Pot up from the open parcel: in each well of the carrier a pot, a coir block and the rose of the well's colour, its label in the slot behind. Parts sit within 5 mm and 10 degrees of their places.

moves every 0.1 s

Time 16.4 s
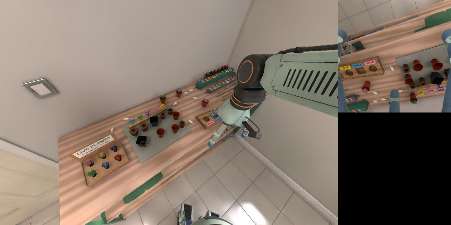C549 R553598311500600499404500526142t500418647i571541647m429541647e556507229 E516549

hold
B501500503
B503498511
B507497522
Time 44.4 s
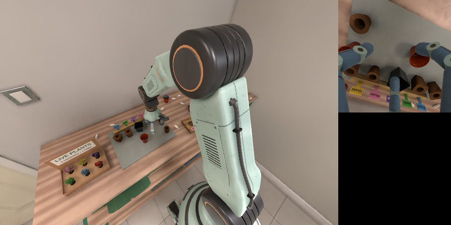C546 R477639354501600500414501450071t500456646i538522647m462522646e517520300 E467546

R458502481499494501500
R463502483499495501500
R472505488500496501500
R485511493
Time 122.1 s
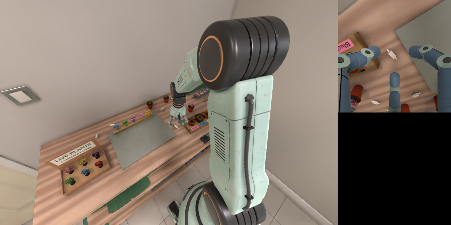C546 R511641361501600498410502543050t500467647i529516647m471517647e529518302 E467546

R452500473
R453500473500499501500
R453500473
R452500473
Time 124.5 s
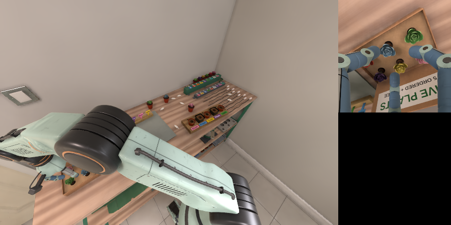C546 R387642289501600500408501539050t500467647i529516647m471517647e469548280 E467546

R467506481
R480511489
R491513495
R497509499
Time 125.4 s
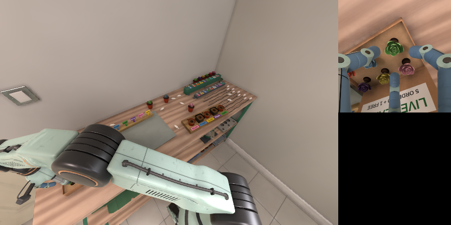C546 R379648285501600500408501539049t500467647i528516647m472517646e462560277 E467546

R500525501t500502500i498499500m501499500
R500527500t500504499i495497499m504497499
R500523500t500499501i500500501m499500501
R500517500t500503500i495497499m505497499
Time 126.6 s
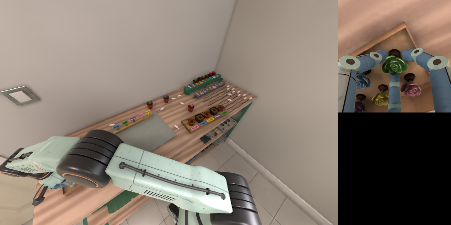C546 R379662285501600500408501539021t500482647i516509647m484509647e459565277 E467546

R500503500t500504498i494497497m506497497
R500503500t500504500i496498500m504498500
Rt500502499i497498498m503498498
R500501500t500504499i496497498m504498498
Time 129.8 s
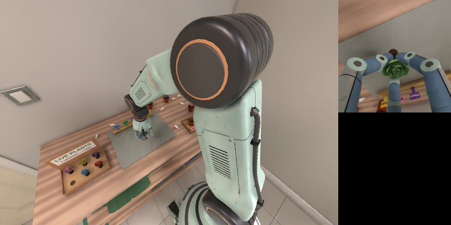C546 R468636336497600499404498528005t500489646i509505646m490505646e519516291 E467546

R548500528501498500500
R546500527501498500500
R547500526
R548500527500498499500
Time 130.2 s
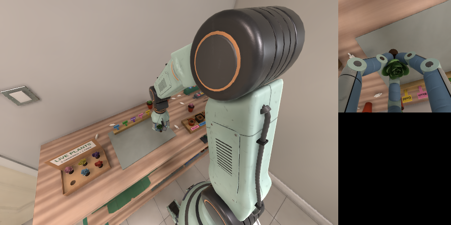C546 R488636348496600499403496525005t500489646i509505646m490505646e526515293 E467546

R548500528501498499500
R547500528501498499500
R547500527500498500500
R547500528500498500500
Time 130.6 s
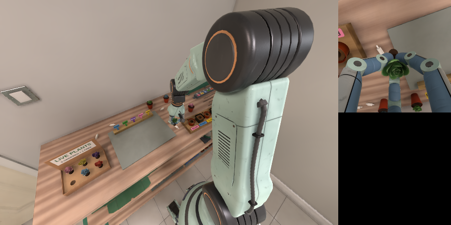C546 R512636362495600499402495521005t500489646i509505646m490505646e531516298 E467546

R547500528
R548500528501498499500
R548500527
R547500527501498500500
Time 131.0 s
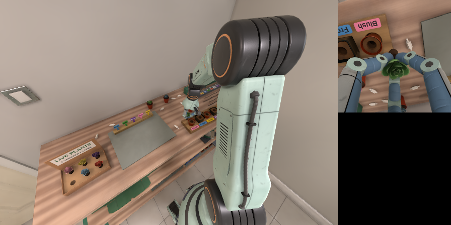C546 R533636374494600499402495519005t500489646i509505646m490505646e537519305 E467546

R547500527
R547500527500498499500
R548500527500498499500
R547500527
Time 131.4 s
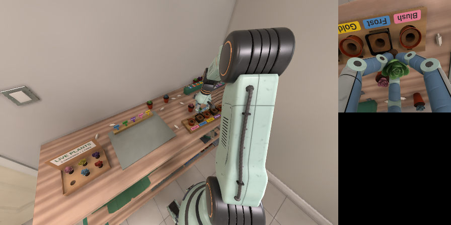C546 R553636386494600499401494516005t500489646i509505646m490505646e544524315 E467546

R548500528501499500500i496499498m506497497
R548500527501498500500
R547500527
R547500527500499500500
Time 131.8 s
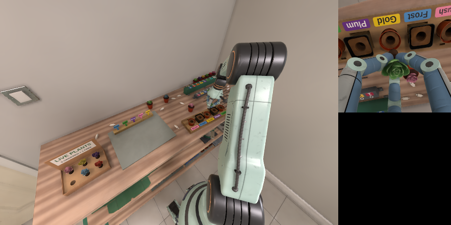C546 R572636396493600499401493514005t500489646i509505646m490505646e555533325 E467546

R547501527500499500500
R547501527501499500500
R545501525501499500500
R540502523
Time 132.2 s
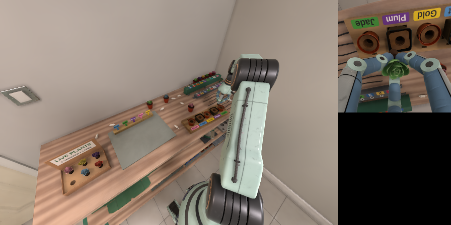C546 R592636409492600499401493512006t500489646i509505646m490505646e567546334 E467546

R532504519
R521509513501499500500
R511512506
R504508502
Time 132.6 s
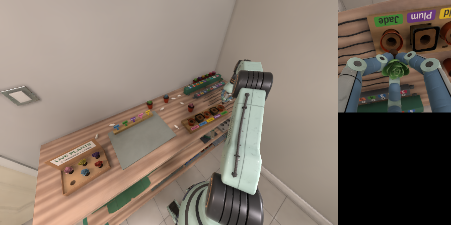C546 R604639415492600499401492511006t500489646i509505646m490505646e573557339 E467546

R500503500500500499500
R499500500
hold
R500501500
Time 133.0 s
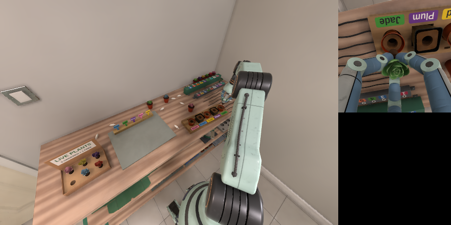C546 R605640416493600499401493511006t500489646i509505646m490505646e573557339 E467546

R501509500500500503500
R502516501500500506500
R502520501500500505500
R501518500500500503500
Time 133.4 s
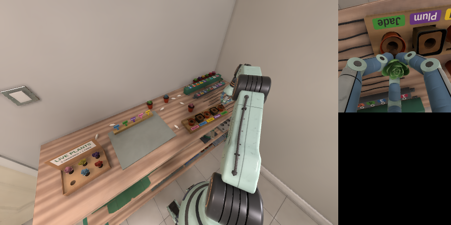C546 R605645416487599499401488511006t500489646i509505646m490505646e576562341 E467546

R500514499
R501510500
R501508500
R500507500t500501499
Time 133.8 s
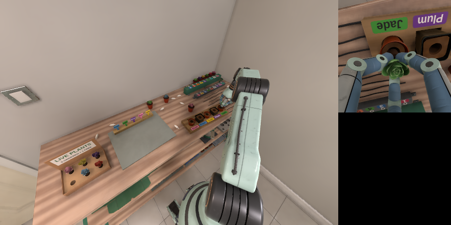C546 R605651416486599499402486511006t500489646i509505646m490505646e577564341 E467546

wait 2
R500500500
hold
Ri497500499m505498498
Rt500501500i499500500m502499499
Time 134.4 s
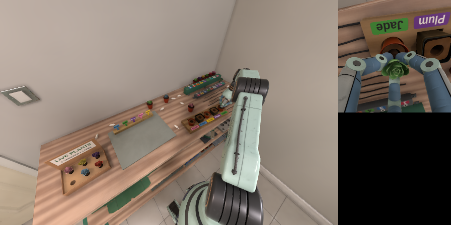C546 R605652416486599499402486511006t500489646i509505646m490505646e577565342 E467546

Rt500499500i501501500m499501500
Rt500497500i503502500m497502500
Rt500494500i505503500m495503500
Rt500483500i516509500m485509500
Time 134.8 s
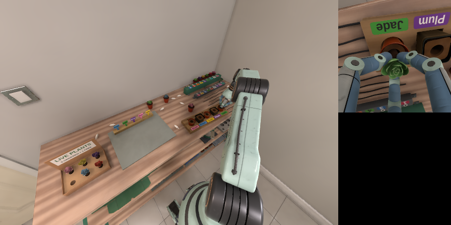C546 R605652416486599499402486511012t500486646i511507646m488507646e577565342 E467546

hold
Rt500489500
Rt500496501
hold
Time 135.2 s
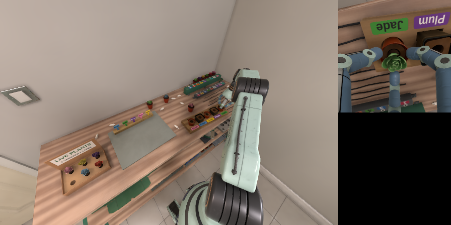C546 R605652416486599499402486511042t500470646i525514646m475514646e577564342 E467546

R500498500
R500489500
R498480499
R488478493
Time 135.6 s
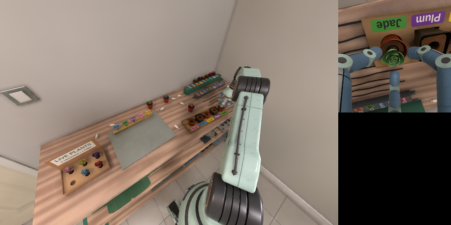C546 R605648416486599499402486511044t500470647i526515646m474515646e576562341 E467546

R475481486500501500500
R463487479
R455493475500501499500
R452497474
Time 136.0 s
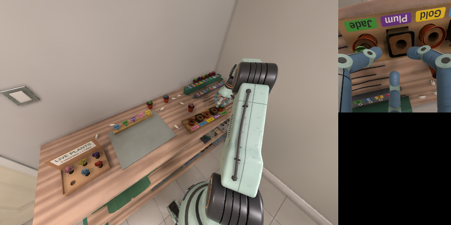C546 R590642407487599500402487513044t500470647i526515646m474515646e566545334 E467546

R452498474499501500500
R453499474499502500500
R452500473499502499500
R452500473499502499500
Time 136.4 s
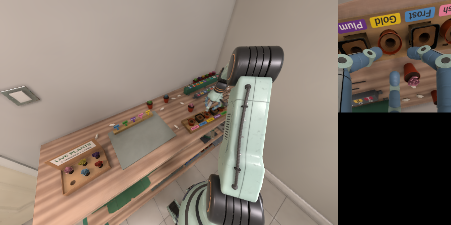C546 R569641396488599500402488515044t500470647i526515646m474515646e554533325 E467546

R452500473
R453500474500502500500
R452500474
R452500474499502500500
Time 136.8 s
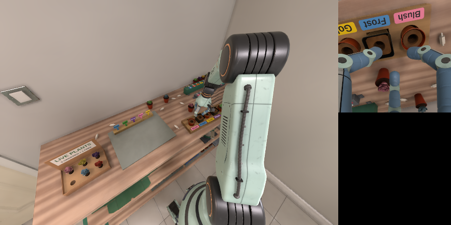C546 R549641384489599500402490518044t500470647i526515646m474515646e544525316 E467546

R452500473499502499500
R453500474499502499500
R452500474
R452500473499502500500
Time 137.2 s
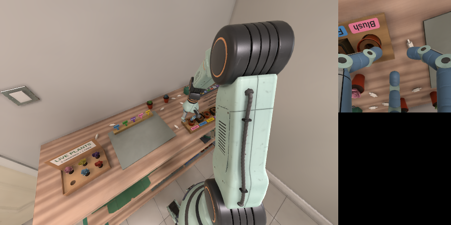C546 R528641372491600500402492520044t500470647i526515646m474515646e535520307 E467546

R452500473
R452500473500502500500
R452500474500502499500
R452500474499502499500
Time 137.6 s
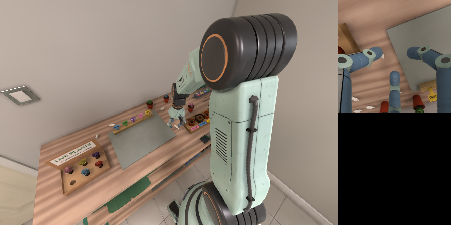C546 R507641360493600500403494524044t500470647i526515646m474515646e529517300 E467546

R452500474499502500500
R452500473499502500500
R453500473499502500500
R452500473499503500500
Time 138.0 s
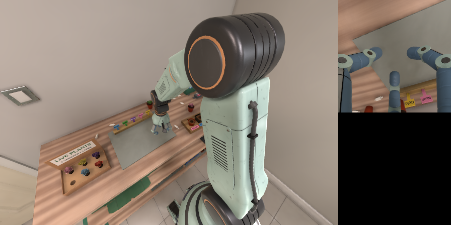C546 R486641348495600500404495527044t500470647i526515646m474515646e522517296 E467546

R452499474
R452499474500502500500
R452500474500502499500
R452501474499502499500
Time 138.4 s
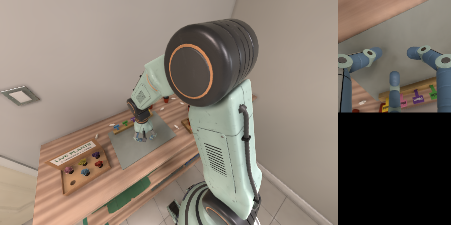C546 R468641338497600500405497530044t500470647i526515646m474515646e514519293 E467546

R451500473499502500500
R451500473499502500500
R453500473500502500500
R453500474500502500500
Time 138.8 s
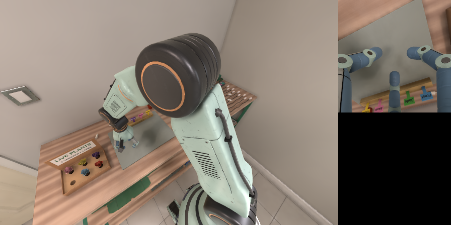C546 R444641324499600500406499533044t500470647i526515646m474515646e504522292 E467546

R452500474499502500500
R453500474
R452500473500501500500
R452500474500502500500
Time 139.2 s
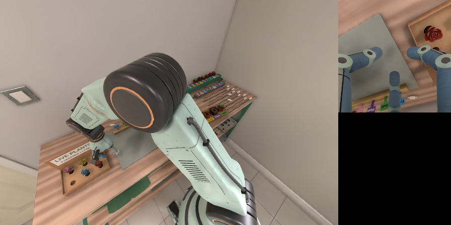C546 R426641314500600500406500535044t500470647i526515646m474515646e492529289 E467546

R452501474
R453502474500501500500
R454503474500501500500
R459504477499501500500
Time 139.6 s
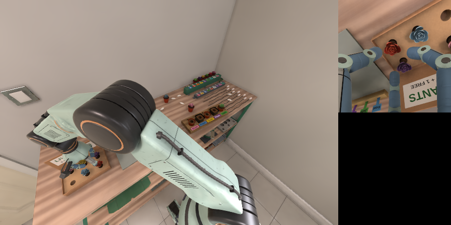C546 R403642301501600500407501537044t500470647i526515646m474515646e478539284 E467546

R467506482499501500500
R479511488
R491514495
R497509499
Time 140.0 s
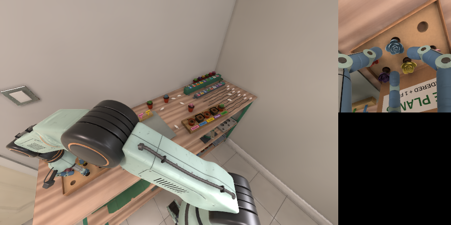C546 R393647295502600499408502538044t500470647i526515646m474515646e471548282 E467546

hold
R500501500
hold
hold
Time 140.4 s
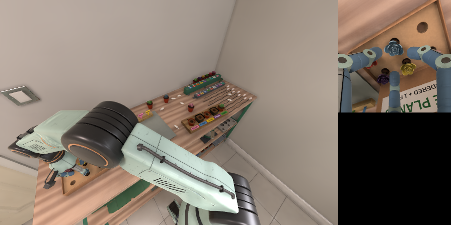C546 R393647295501600499408501538044t500470647i526515646m474515646e470548282 E467546

hold
R500508500t500503499i498499500m502499500
R500518500t500505499i495497499m505497499
R500524500t500502499i499500500m501499500
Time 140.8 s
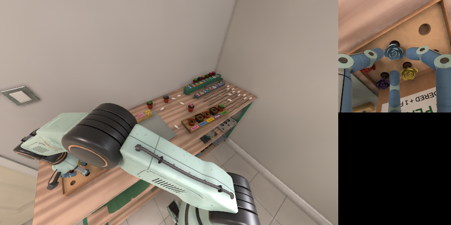C546 R393652295501600499408501538038t500473646i523513646m477513646e469550283 E467546

R500525500t500499501i500500501
R500522500t500498501
R500517500
R500509500
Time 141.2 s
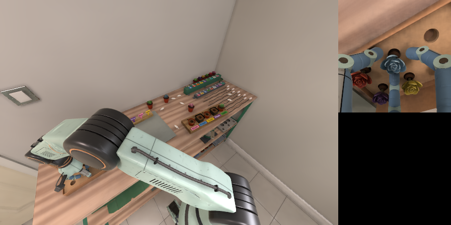C546 R393660295501600499408501538040t500472647i524514647m476514646e467554283 E467546

hold
hold
R500500500t500507500i494497500m504498501
R500502500t500513500i489494500m509495501
R500503500t500513500i489494500m510495501
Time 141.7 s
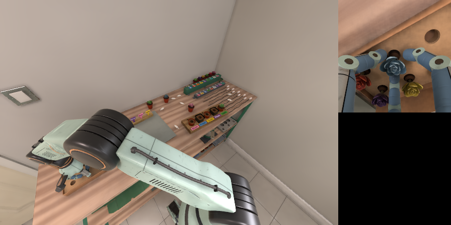C546 R393662295501600499408501538026t500481647i518510647m481511647e466554283 E467546

R500503500t500509500i490494500m511494500
R500502500t500506499i494497499m506497499
R500502500t500502499i498499499m503498499
Rt500505498i494497497m506497497
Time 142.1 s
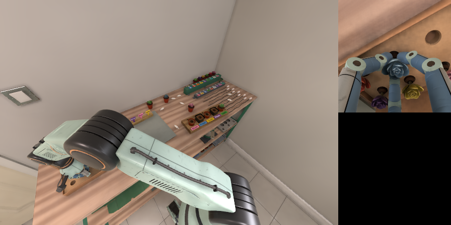C546 R393663295501600499408501538010t500488646i511507647m488507647e466555283 E467546

Rt500499500i500499500m501500500
Rt500503499i496497498m504498498
Rt500503499i496497498m504497498
hold
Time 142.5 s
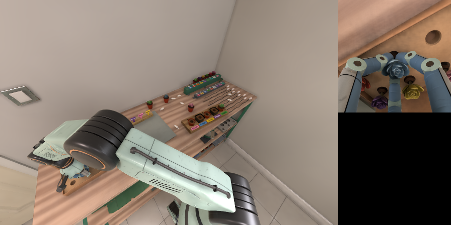C546 R393663295501600499408501538006t500489646i509505646m490506646e466555283 E467546

R501498500i496498498
R501489500m504498498
R501479501
R503469502
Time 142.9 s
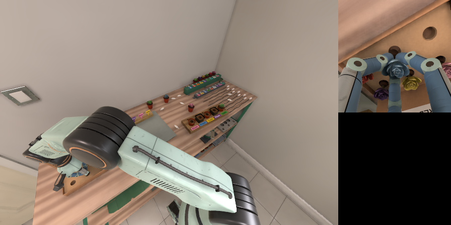C546 R393656295501600499408501538006t500489646i509505646m490506646e468552283 E467546

R507463504500499500500
R517462509
R528464515500499500500
R536471520500498500500
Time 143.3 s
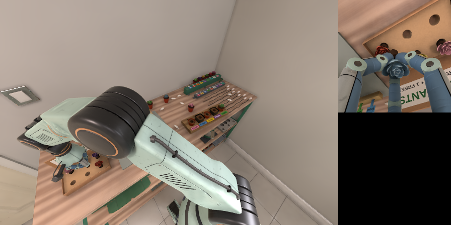C546 R402640300500600500407500536006t500489646i509505646m490506646e477540284 E467546

R541479522500498500500
R543486524500498500500
R545491525500498500500
R546495526500498500500
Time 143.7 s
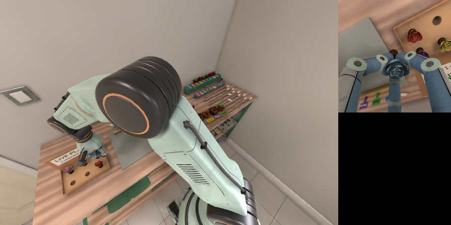C546 R418635310499600499406499534006t500489646i509505646m490506646e491529287 E467546

R547497526500498500500
R546498526500498500500
R546499525501498500500
R546500525501497500500
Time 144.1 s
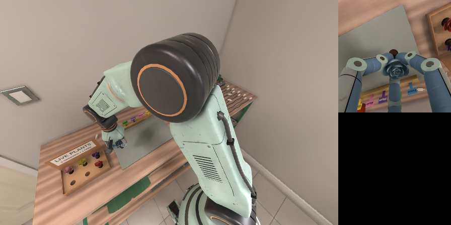C546 R441634322498600500405498530006t500489646i509505646m490506646e504521289 E467546

R546500526
R545500526500498500500
R545500525500497500500
R545500525
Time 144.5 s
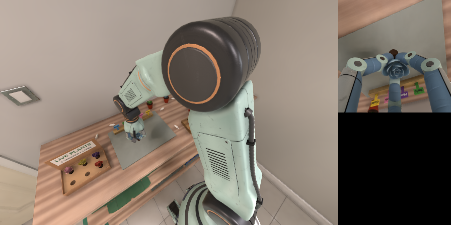C546 R461634334497600499404497527006t500489646i509505646m490506646e515517290 E467546

R545500525501498499500
R546500526501497500500
R546500526500497500500
R545500525500498500500
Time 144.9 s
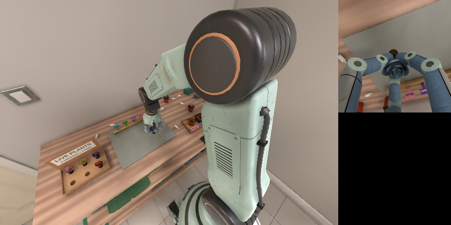C546 R481634345495600499403496523006t500489646i509505646m490506646e523515291 E467546

R545500525501498500500
R547500526501497500500
R546500525
R545500525500498499500
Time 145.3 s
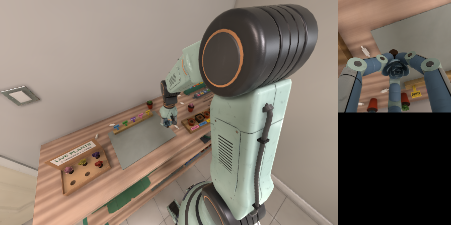C546 R501634356494600499402495520006t500489646i509505646m490506646e528515294 E467546

R546500526500497499500
R546500526501497500500
R546500526501498500500
R546500525
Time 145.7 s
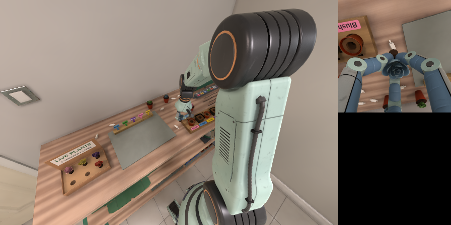C546 R521634368493600499401494516006t500489646i509505646m490506646e533516299 E467546

R546500525500498499500
R546500526
R546501526501498500500
R545501526501498500500
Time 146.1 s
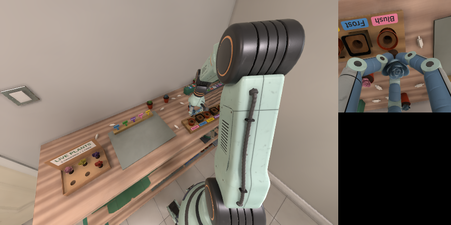C546 R541634379493600499401493513006t500489646i509505646m490506646e539520308 E467546

R543501524
R537502521500499500500
R531504517
R519508510
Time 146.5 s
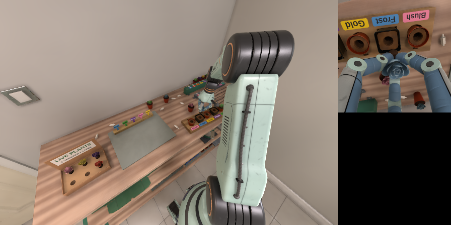C546 R556635387492600499401492512006t500489646i509505646m490506646e546525316 E467546

R508512505
R502509502
hold
hold
hold
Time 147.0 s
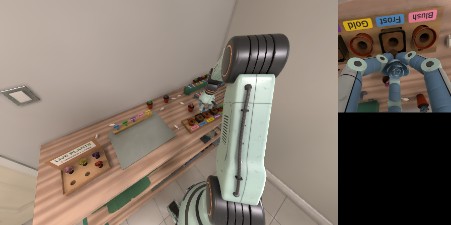C546 R557638388493600499401493512006t500489646i509505646m490506646e547527318 E467546

R501509499500500502500
R502517499500500505500i496499498m505499498
R502520500500500505500
R501518500500499504500
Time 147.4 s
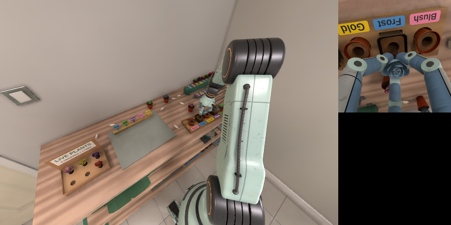C546 R558645388487599499402487511006t500490646i509505646m490507646e549529321 E467546

R500514500
R500510500500500500500
R499509500
R500507500
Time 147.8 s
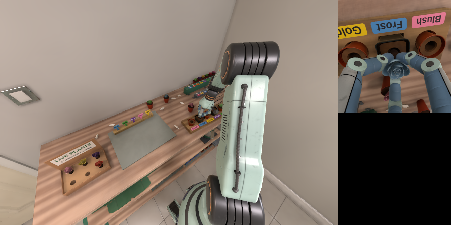C546 R558650388486599498402486511006t500490646i509505646m490507646e550531324 E467546

R500504500
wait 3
Rt500501499i498499499m502499499
Rt500499500i499500500m501500500
Rt500498500i502501500m498501500
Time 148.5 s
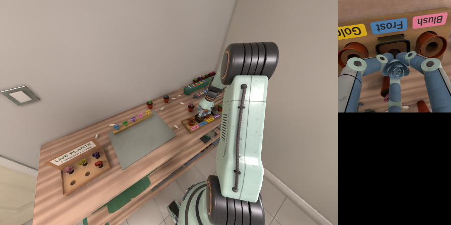C546 R558650388486599499402486511006t500489646i509505646m490507646e550532324 E467546

Rt500496500i504502500m496502500
Rt500489500i510506500m490506500
Rt500483501i515509501m486508501
hold
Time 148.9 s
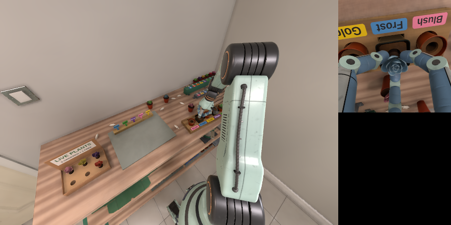C546 R558650388486599499402486511026t500478646i518510646m482511646e550532324 E467546

hold
hold
Rm498500500
R500494500
